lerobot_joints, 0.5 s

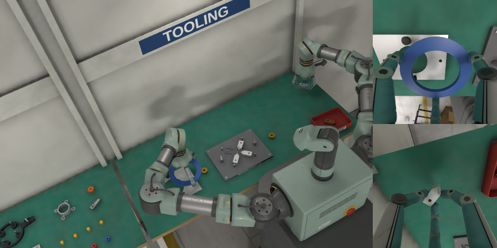R joints 100 45 -106 69 -112 102 33, 589 -381 90, 1 0 -100, -73 68 -1, 26, tips 0 -23 147, 17 10 146, -18 10 146. L joints 102 58 -105 106 -116 101 -45, 471 330 81, 0 0 -100, 50 -87 0, 138, tips 0 80 147, 67 -36 148, -66 -35 148. Torso joints 283. Base. Camera -482 547 1535, 62 -18 -76, -45 -88 -16
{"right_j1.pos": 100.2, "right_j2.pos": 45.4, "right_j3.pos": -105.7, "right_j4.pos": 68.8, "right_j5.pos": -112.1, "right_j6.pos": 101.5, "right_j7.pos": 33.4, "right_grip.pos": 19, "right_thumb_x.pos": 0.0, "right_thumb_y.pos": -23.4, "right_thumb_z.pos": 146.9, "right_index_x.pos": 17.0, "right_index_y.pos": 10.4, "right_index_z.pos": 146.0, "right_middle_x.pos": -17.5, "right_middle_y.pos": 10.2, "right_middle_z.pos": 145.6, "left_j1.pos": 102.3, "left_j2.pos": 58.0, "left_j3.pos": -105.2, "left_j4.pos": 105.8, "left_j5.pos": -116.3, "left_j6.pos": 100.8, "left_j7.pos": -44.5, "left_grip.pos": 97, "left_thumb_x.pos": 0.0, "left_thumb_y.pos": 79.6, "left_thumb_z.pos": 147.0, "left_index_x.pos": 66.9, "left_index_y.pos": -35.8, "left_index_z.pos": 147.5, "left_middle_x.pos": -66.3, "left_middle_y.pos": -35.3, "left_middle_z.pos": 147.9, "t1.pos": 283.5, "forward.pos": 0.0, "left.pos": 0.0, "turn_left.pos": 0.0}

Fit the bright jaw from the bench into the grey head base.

{"right_j1.pos": 99.0, "right_j2.pos": 37.0, "right_j3.pos": -100.8, "right_j4.pos": 87.7, "right_j5.pos": -114.9, "right_j6.pos": 102.1, "right_j7.pos": 61.5, "right_grip.pos": 8, "right_thumb_x.pos": 0.0, "right_thumb_y.pos": -16.2, "right_thumb_z.pos": 144.3, "right_index_x.pos": 12.6, "right_index_y.pos": 3.1, "right_index_z.pos": 143.0, "right_middle_x.pos": -18.5, "right_middle_y.pos": 7.2, "right_middle_z.pos": 145.6, "left_j1.pos": 102.4, "left_j2.pos": 58.0, "left_j3.pos": -105.1, "left_j4.pos": 106.0, "left_j5.pos": -116.3, "left_j6.pos": 100.8, "left_j7.pos": -44.5, "left_grip.pos": 86, "left_thumb_x.pos": -2.0, "left_thumb_y.pos": 45.8, "left_thumb_z.pos": 151.9, "left_index_x.pos": 41.8, "left_index_y.pos": -16.9, "left_index_z.pos": 151.5, "left_middle_x.pos": -34.3, "left_middle_y.pos": -9.2, "left_middle_z.pos": 149.9, "t1.pos": 283.5, "forward.pos": -0.1, "left.pos": -0.1, "turn_left.pos": 0.0}
